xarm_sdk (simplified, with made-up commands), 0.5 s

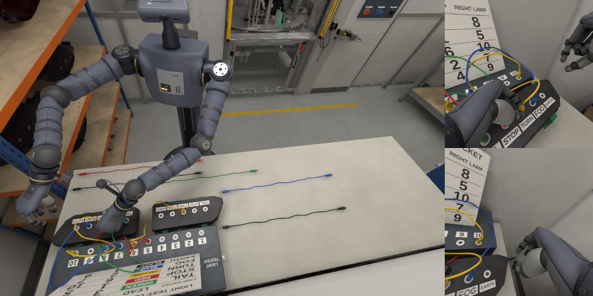R 749 -238 192, 21 4 -98, 94 -27 20, 6, tips 15 32 124, 16 63 125, 7 43 74, -10 40 66, -21 39 59. L 709 -114 101, -3 -65 -76, -100 0 4, 0, tips 10 -38 125, 17 -57 127, 7 -45 62, -10 -43 56, -22 -42 51. Base. Camera 866 344 908, -60 -6 -79, -18 98 6
right.set_servo_cartesian([749.1, -237.9, 191.9, 168.7, -5.5, 75.2])
right.set_gripper_position(56)
right.move_thumb(15.0, 31.6, 124.3)
right.move_index(15.7, 62.6, 125.2)
right.move_middle(6.6, 43.3, 74.1)
right.move_ring(-10.1, 40.3, 65.9)
right.move_little(-21.4, 38.6, 59.3)
left.set_servo_cartesian([708.8, -113.7, 101.4, 176.6, -40.5, -87.8])
left.set_gripper_position(0)
left.move_thumb(10.1, -37.8, 124.7)
left.move_index(16.8, -56.8, 126.9)
left.move_middle(6.6, -45.1, 62.3)
left.move_ring(-10.3, -43.3, 55.9)
left.move_little(-21.8, -41.7, 51.1)
base.move(0.0, 0.0, 0.0)

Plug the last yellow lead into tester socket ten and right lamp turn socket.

right.set_servo_cartesian([752.8, -238.6, 188.9, 169.0, -5.4, 75.0])
right.set_gripper_position(59)
right.move_thumb(14.9, 31.6, 124.3)
right.move_index(15.9, 62.9, 126.0)
right.move_middle(6.6, 43.3, 74.2)
right.move_ring(-10.1, 40.6, 65.6)
right.move_little(-21.1, 38.6, 59.3)
left.set_servo_cartesian([708.8, -112.5, 80.8, 175.5, -39.7, -87.0])
left.move_thumb(19.6, -76.7, 104.3)
left.move_index(24.3, -16.5, 104.0)
left.move_middle(6.6, -44.8, 62.6)
left.move_ring(-10.4, -43.5, 55.7)
left.move_little(-21.2, -41.1, 51.1)
